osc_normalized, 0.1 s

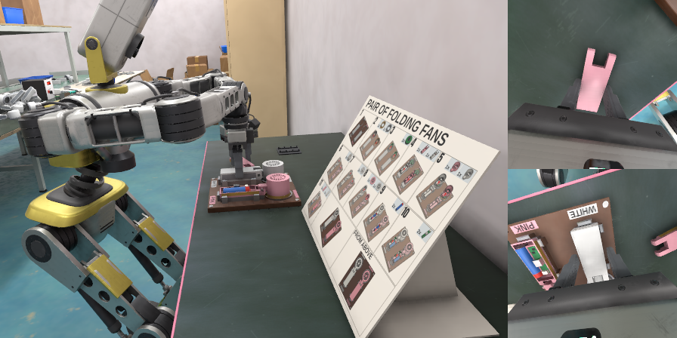R 348 99 801, 0 0 -100, -36 93 0, 52. L 289 275 767, 0 0 -100, -75 -67 0, 40. Base. Camera 707 -847 1155, -30 89 -33, 95 30 -5

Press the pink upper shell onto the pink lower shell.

[0.011, -0.017, 0.055, 0.000, 0.002, -0.007, 0.06, 0.003, -0.036, 0.058, 0.000, 0.000, 0.042, 0.41, 0.000, 0.000, 0.000]
